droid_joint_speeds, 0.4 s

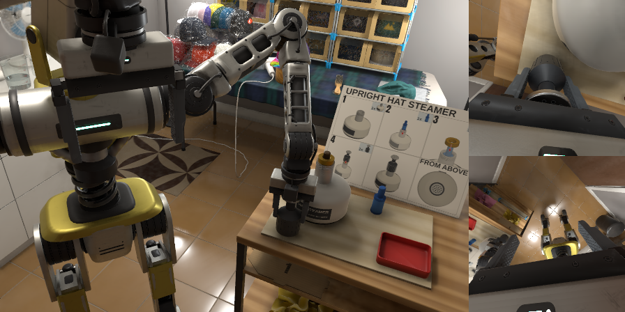R joints 143 -2 -110 53 144 -107 54, 403 24 494, 0 0 -100, 0 -100 0, 110. L joints 29 118 -74 132 81 -43 160, 184 438 63, 0 0 -100, 68 74 0, 61. Torso joints 480. Base. Camera 824 -39 735, -76 37 -54, 42 91 3

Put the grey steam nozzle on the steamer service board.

[0.00, -0.01, 0.00, -0.01, 0.00, 0.00, 0.00, 0.00, -0.02, -0.04, -0.02, -0.03, -0.04, 0.02, 0.02, 0.27, 0.000, 0.000, 0.000, 0.000]
